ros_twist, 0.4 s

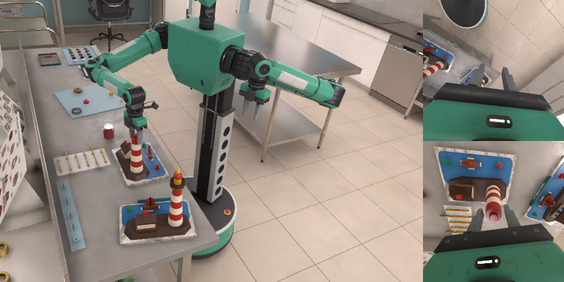R 543 45 204, 0 1 -100, 17 99 1, 48. L 306 451 410, 0 -2 -100, 1 100 -2, 40. Base. Camera 1384 1017 1085, -68 -47 -56, -61 78 10

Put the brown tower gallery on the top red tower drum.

right_twist: {linear: {x: 0.000, y: -0.002, z: 0.043}, angular: {x: 0.00, y: 0.00, z: 0.00}}
right_gripper: {position: 0.048}
left_twist: {linear: {x: -0.001, y: 0.000, z: 0.000}, angular: {x: 0.00, y: 0.00, z: 0.00}}
left_gripper: {position: 0.040}
cmd_vel: {linear: {x: 0.000, y: 0.000}, angular: {z: 0.000}}
